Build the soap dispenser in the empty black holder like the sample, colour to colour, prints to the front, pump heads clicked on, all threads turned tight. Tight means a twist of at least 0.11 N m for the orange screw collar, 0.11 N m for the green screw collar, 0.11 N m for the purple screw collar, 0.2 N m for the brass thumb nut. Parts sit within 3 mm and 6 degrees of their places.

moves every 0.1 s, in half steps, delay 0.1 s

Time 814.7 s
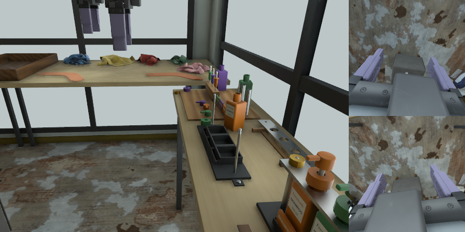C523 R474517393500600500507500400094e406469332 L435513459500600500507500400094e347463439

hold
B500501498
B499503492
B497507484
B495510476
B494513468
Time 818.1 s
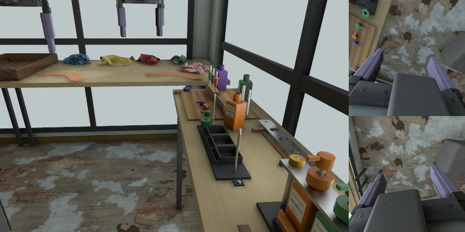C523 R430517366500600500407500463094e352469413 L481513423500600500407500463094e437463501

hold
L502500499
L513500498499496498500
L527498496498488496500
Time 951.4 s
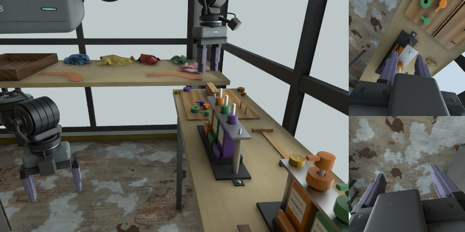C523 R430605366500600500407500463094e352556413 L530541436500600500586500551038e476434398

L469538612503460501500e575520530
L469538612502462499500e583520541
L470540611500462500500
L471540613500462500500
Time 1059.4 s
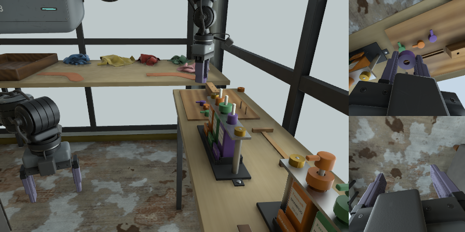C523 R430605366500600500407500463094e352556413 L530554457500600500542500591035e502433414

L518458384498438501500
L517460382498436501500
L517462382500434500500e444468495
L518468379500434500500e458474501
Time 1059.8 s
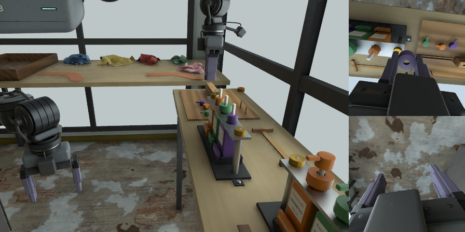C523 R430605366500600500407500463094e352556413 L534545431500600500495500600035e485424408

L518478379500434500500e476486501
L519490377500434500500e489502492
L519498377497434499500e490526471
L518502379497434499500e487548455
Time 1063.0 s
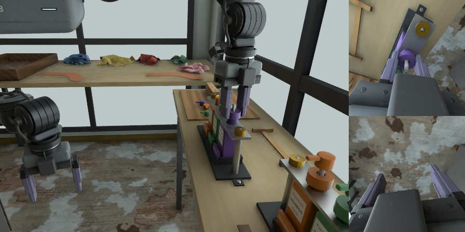C523 R430605366500600500407500463094e352556413 L541556382500600500406500467035e485437400

hold
hold
L500502500500548500500
L500502500500596500500
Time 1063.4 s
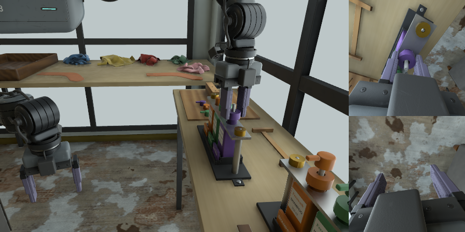C523 R430605366500600500407500463094e352556413 L541556382500600500404500472035e485437400

L500502500500610500500e471536470
L500502500500612500500e470544468
L500502500500612500500
L501502502500610500500
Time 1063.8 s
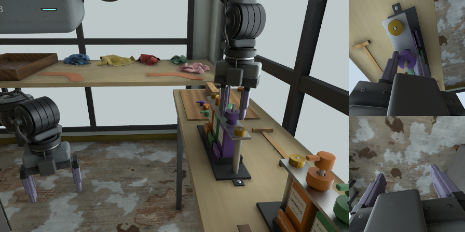C523 R430605366500600500407500463094e352556413 L541557382500600500415500553035e480444394

L501502502500610500500
L500502500500612500500
L500502500502612499500
L500502500502610499500
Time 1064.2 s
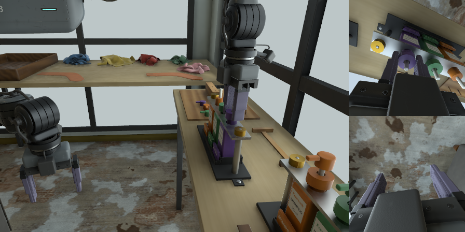C523 R430605366500600500407500463094e352556413 L541557381500600500484500599035e476451391

L501502502500610500500e494524492
L501502502500612500500
L500502500502610499500
L500502500502610499500e495522494
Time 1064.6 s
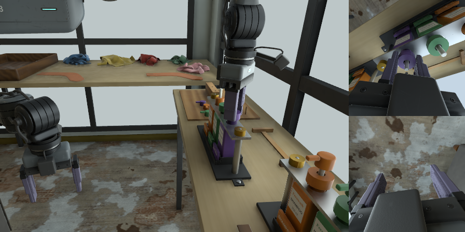C523 R430605366500600500407500463094e352556413 L541557381500600500564500577035e474457388

L500502500500612500500e499510498
L501502502500610500500e503500501
L501500502500610500500e500502500
L500500500502612499500e500500500
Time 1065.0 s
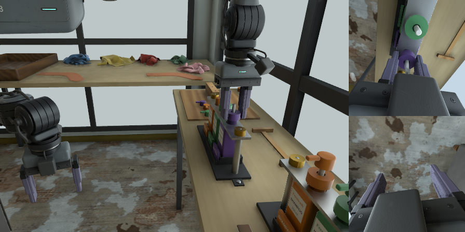C523 R430605366500600500407500463094e352556413 L541557381500600500600500503035e473460387

L500500500502612499500e500498500
L500500500500610500500e500498500
L501500502500610500500e500502500
L501500502500610500500e500502500
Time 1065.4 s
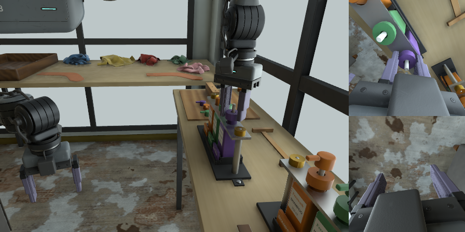C523 R430605366500600500407500463094e352556413 L541557381500600500568500427035e473460387

L500500500500610500500e500498500
L500500500500612500500e500500500
L501500502500612500500e500500500
L501500502500610500500e497502499
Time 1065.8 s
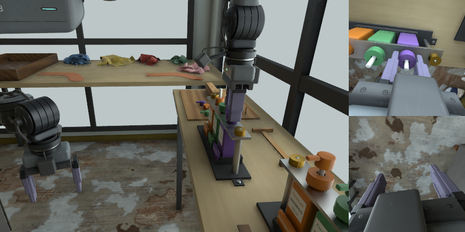C523 R430605366500600500407500463094e352556413 L541557381500600500489500401035e473460387

L501500502502610499500e500500500
L501500502502608499500e497502499
L500500500500588500500
L500500500500566500500
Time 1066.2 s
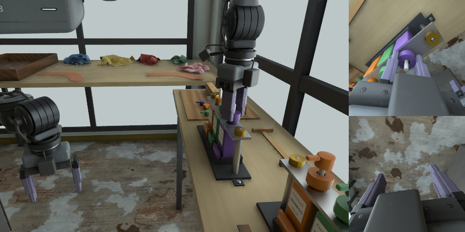C523 R430605366500600500407500463094e352556413 L541557382500600500420500439035e473460387

L500500500502556499500
L503500501502550499500e492548493
L501500502500532500500e489554492
L500500500500512500500
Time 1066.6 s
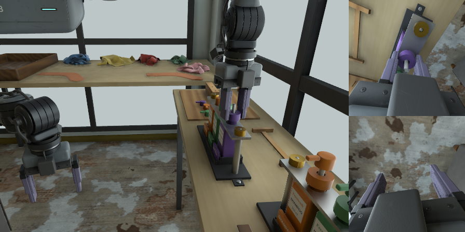C523 R430605366500600500407500463094e352556413 L541557382500600500403500476035e471467386

hold
hold
L501500502500500500511
hold
hold
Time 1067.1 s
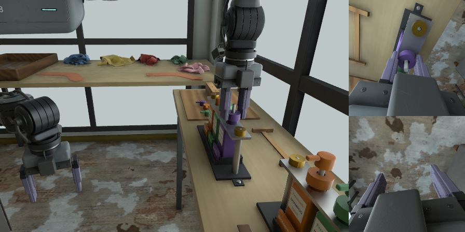C523 R430605366500600500407500463094e352557413 L541557382500600500402500478035e471470386

L500500500
L500500500500494500500
L500500500500456500500e507458505
L500500500500414500500e512434510
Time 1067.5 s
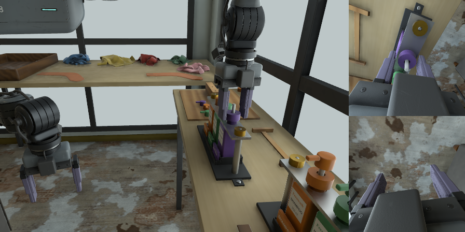C523 R430605366500600500407500463094e352557413 L541557382500600500403500477046e471470386

L499498498500394500500
L499500498500388500500e508470507
L499500498500388500500
L500500500500390500500
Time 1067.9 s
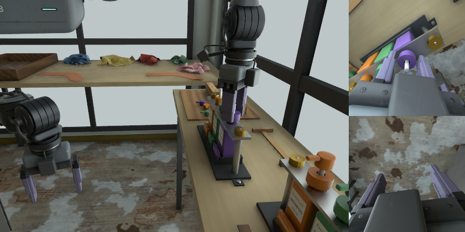C523 R430605366500600500407500463094e352556413 L541557382500600500445500417046e473459388

L500500500500388500500
L500500500500388500500
L500500500500388500500
L500498500500388500500e513468513
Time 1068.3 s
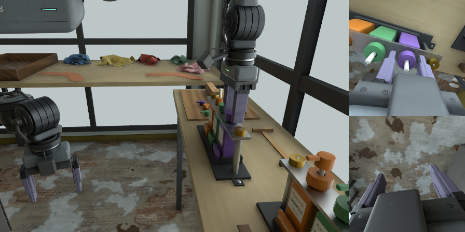C523 R430605366500600500407500463094e352556413 L541557382500600500527500404046e475454389

L502500499500390500500
L502500499500390500500
L500500500500388500500e507482510
L500500500500388500500e503488505
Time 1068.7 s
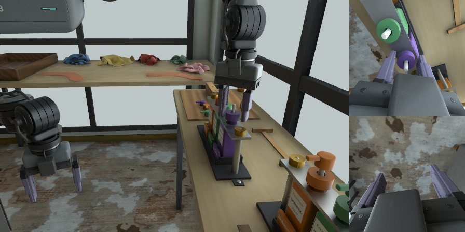C523 R430605366500600500407500463094e352556413 L541557381500600500590500457046e478448392

L500500500500390500500e500498500
L500500500500388500500e500500500
L500500500500388500500e500500500
L500500500500390500500e497502499
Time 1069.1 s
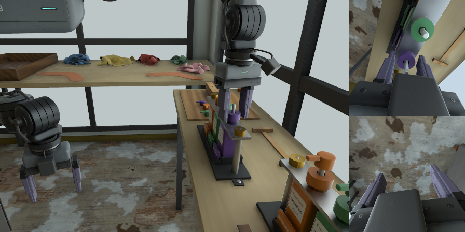C523 R430605366500600500407500463094e352556413 L541557381500600500591500541046e479446393

L500500500500390500500e497500499
L500500500500388500500e501498502
L500500500500388500500e500500500
L501500502500388500500e499502498
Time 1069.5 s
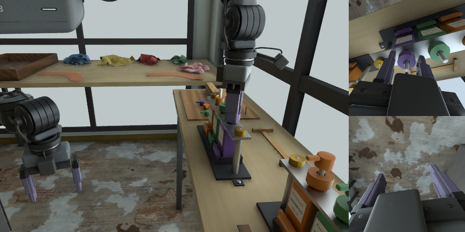C523 R430605366500600500407500463094e352556413 L541557381500600500529500596046e479446393

L500500500500388500500e500498500
L500500500500388500500e500502500
L500500500500390500500e499504498
L500500500500390500500e504496503
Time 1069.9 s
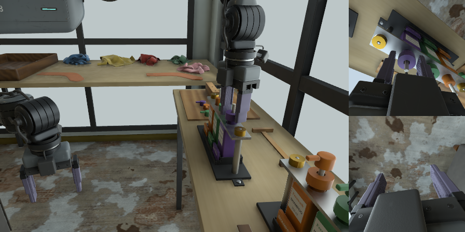C523 R430605366500600500407500463094e352556413 L541557382500600500447500584046e478446393

L500500500500388500500
L500500500500390500500
L500498500500408500500
L500500500500428500500
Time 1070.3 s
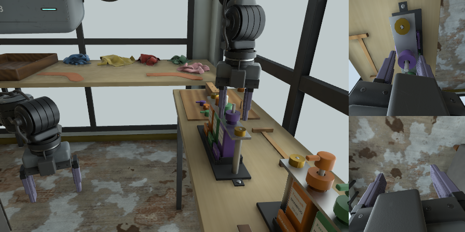C523 R430605366500600500407500463094e352556413 L541557381500600500401500516046e480443395

L500500500500436500500e520476521
L500500500500448500500e535460538
L500498500500474500500
hold
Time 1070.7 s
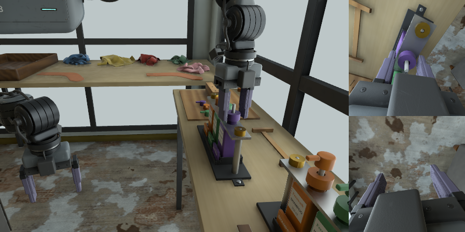C523 R430605366500600500407500463094e352556413 L541557382500600500406500466046e486437401

hold
hold
L501500502500500500484
hold
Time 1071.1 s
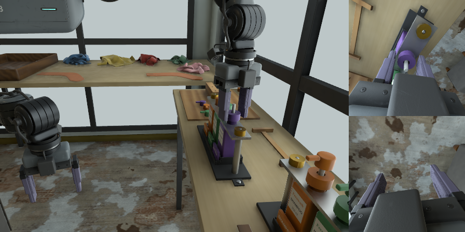C523 R430605366500600500407500463094e352556413 L541557381500600500407500464046e486436402

hold
hold
hold
L500500500
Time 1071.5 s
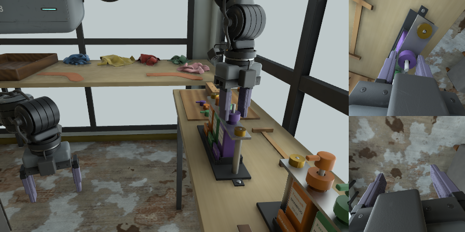C523 R430605366500600500407500463094e352556413 L541557382500600500407500464036e486436402

hold
hold
L500500500500518500500
L500502500500562500500
L500502500500596500500e477530471
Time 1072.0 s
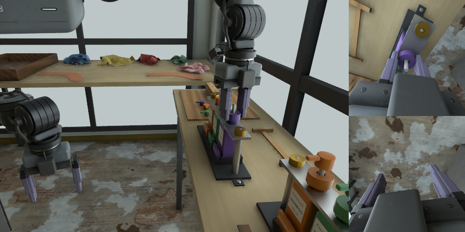C523 R430605366500600500407500463094e352556413 L541557382500600500403500476035e486436401

L501502502500610500500e463552458
L500502500502612499500
L500502500502612499500
L501502502500612500500
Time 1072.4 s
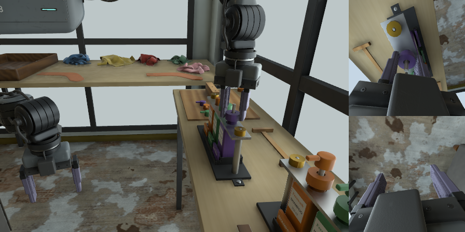C523 R430605366500600500407500463094e352557413 L541557381500600500417500556035e479445394

L501502502500610500500
L500502500502610499500
L501502502502612499500
L501502502500612500500
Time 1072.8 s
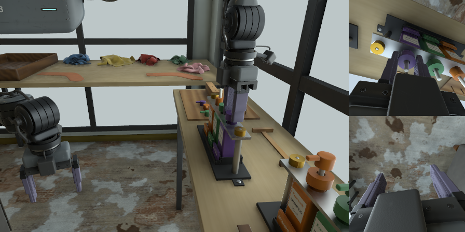C523 R430605366500600500407500463094e352556413 L541557381500600500487500599035e476452390

L501502502502612499500e494524492
L501502502502610499500
L501500502502610499500
L501500502502612499500e492524493
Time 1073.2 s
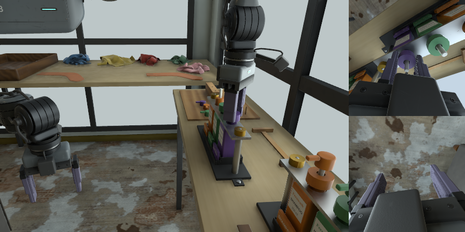C523 R430605366500600500407500463094e352556413 L541557381500600499567500575035e474457388

L501502502502612499500e499508498
L501502502502612499500e500502500
L501500502500612500500e503500501
L501500502500610500500e497500499
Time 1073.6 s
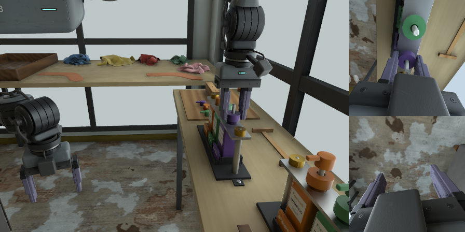C523 R430605366500600500407500463094e352556413 L541558381500600500600500498035e473460387

L500502500500610500500e500500500
L502500499502612499500e497502499
L500500500500612500500e500498500
L500500500500612500500e500498500
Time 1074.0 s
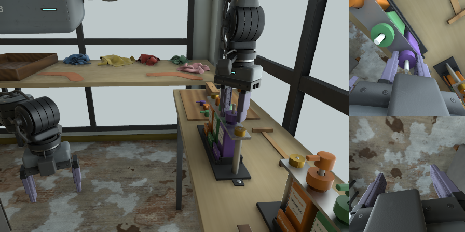C523 R430605366500600500407500463094e352556413 L541558381500600500564500423035e473461387

L500500500500612500500e500500500
L500500500500612500500e500502500
L500500500500612500500e500502500
L500500500500612500500e500498500
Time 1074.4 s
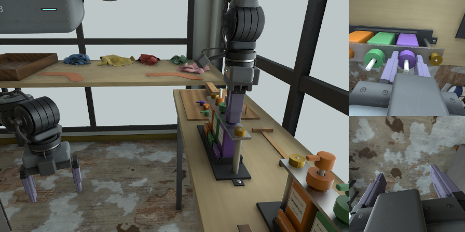C523 R430605366500600500407500463094e352556413 L541558381500600500484500401035e473460387

L500500500500610500500e500500500
L501500502500604500500
L501500502500590500500
L501500502502576499500
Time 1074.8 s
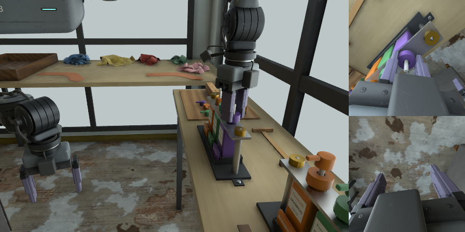C523 R430605366500600500407500463094e352556413 L541558381500600499417499444035e473462387

L503500501502562499500e489546492
L502500499502536499500
hold
hold
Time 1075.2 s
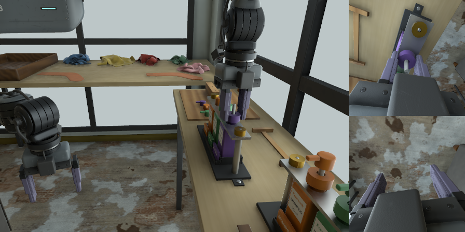C523 R430605366500600500407500463094e352556413 L541558381500600500402500478035e471469386

L501500502
L501500502500500500510
hold
hold
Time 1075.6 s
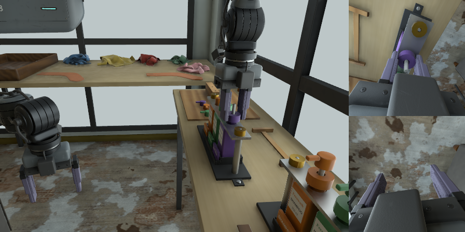C523 R430605366500600500407500463094e352556413 L541558381500600500402500478035e471469386

hold
L500502500500490500500
L500502500500448500500e507458505
L500500500500408500500e512438510
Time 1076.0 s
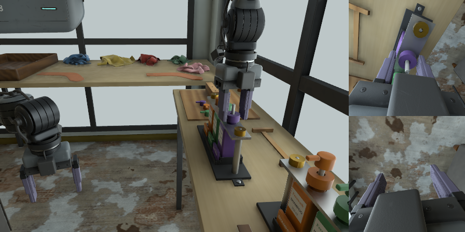C523 R430605366500600500407500463094e352556413 L541558382500600500405500470045e471469386

L502496499499392498500
L500500500500390500500e506466508
L497500499500390500500
L500498500500400500500
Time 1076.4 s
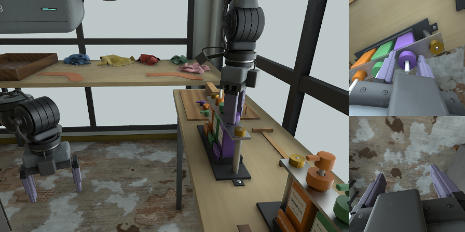C523 R430605366500600500407500463094e352556413 L541558381500600500457500410045e474458388

L500500500500442500500
L500500500500482500500
hold
L500500500500500500500
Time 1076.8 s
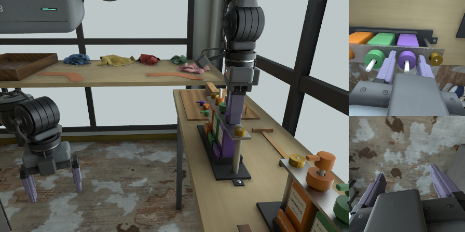C523 R430605366500600500407500463094e352556413 L541558382500600500493500400045e475455389

hold
L500500500500500500485
hold
hold
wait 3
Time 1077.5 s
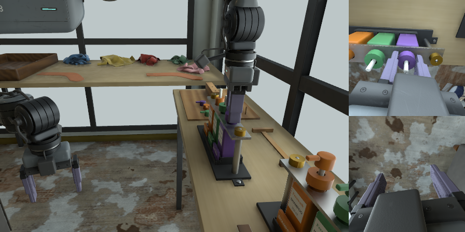C523 R430605366500600500407500463094e352556413 L541558382500600500493500400035e475455389

L500500500500508500500
L500500500500538500494
L500500500500568500500
L500500500500582500500
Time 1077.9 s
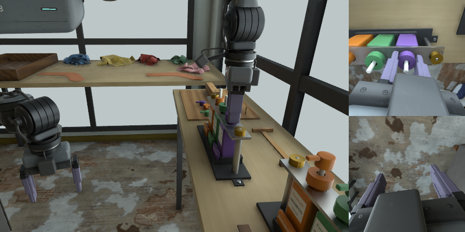C523 R430605366500600500407500463094e352556413 L541558381500600500481500402036e474456388

L501500502500576500500
L501500502502546499500
hold
hold
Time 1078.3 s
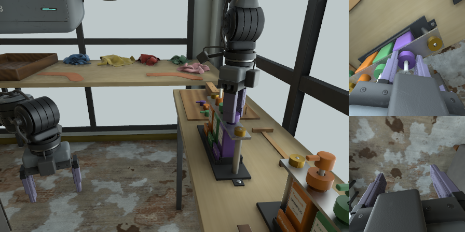C523 R430605366500600500407500463094e352556413 L541558381500600500437500423036e473461387

L501500502500502500512
hold
hold
hold
hold
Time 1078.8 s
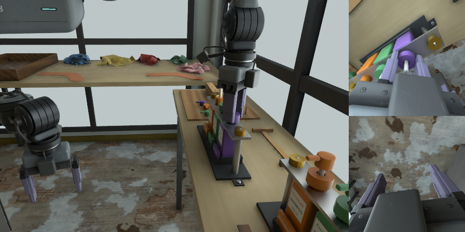C523 R430605366500600500407500463094e352556413 L541558381500600500435500424043e473461387

hold
hold
L500488500
L500466500500498500500
L504442509500486500500e501448511
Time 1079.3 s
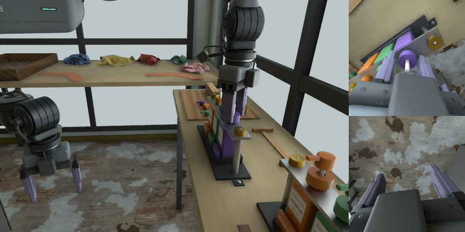C523 R430605366500600500407500463094e352556413 L541557382500600500435500424047e472461387

L508426525500468500500e505424520
L513440545500446500500e511436521
L518474563501426502500e521462521
L521500574501412502500e532478520
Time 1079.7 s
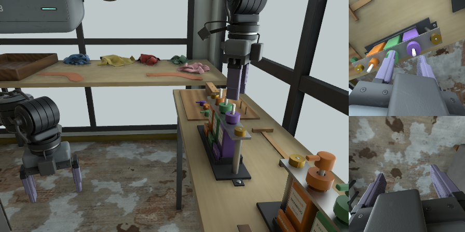C523 R430605366500600500407500463094e352556413 L543543387501600500456500410047e473448390

L523512578500406500500e535492516
L523518578500404500500
L524522580500404500500
L525520581500404500500
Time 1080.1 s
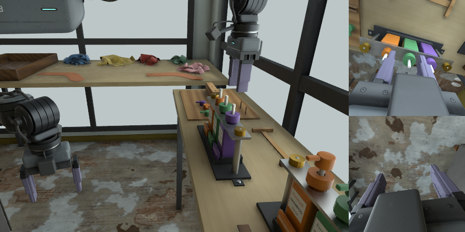C523 R430605366500600500407500463094e352556413 L548545404500600500525500403047e481445395

L526520579502404499500
L526520579502404499500e551488535
L524520580500404500500e555486542
L524520580500404500500e554488545
